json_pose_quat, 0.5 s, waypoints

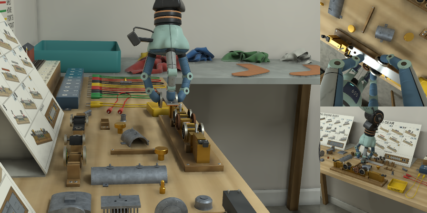R 427 88 100, -6 23 -97, 22 -95 -24, 45, tips 0 -34 146, 24 13 148, -26 14 148. Base. Camera 340 1053 304, 10 -97 -23, -99 -11 3
{"arm": {"position": [0.427, 0.088, 0.100], "rotation": [0.119, -0.986, -0.114, 0.017], "gripper": 0.045, "thumb": [0.000, -0.034, 0.146], "index": [0.024, 0.013, 0.148], "middle": [-0.026, 0.014, 0.148]}, "base": [0.000, 0.000, 0.000]}

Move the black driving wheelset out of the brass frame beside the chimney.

{"arm": {"position": [0.503, 0.012, 0.088], "rotation": [0.116, -0.986, -0.119, 0.012], "gripper": 0.030, "index": [0.017, 0.010, 0.146], "middle": [-0.018, 0.012, 0.146]}}
